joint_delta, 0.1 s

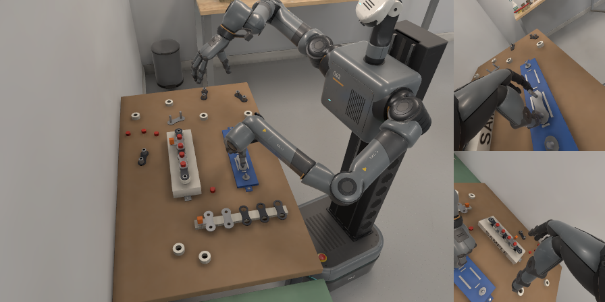R joints 58 98 -28 129 88 -80 53, 514 -265 319, 0 0 -100, 100 0 0, 96, tips 17 -13 122, 29 106 124, 6 107 125, -18 107 121. L joints 55 25 -49 95 83 -77 -27, 493 -98 53, -11 2 -99, 12 99 1, 35, tips 16 -11 124, 27 -81 125, 6 -45 64, -14 -43 57. Torso joints 621. Base. Camera 938 768 1012, -30 -66 -69, -90 43 -2

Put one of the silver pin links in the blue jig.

R500501501501501500501500 L490508495522478517499485t502485499i499515498m500500500r500500500
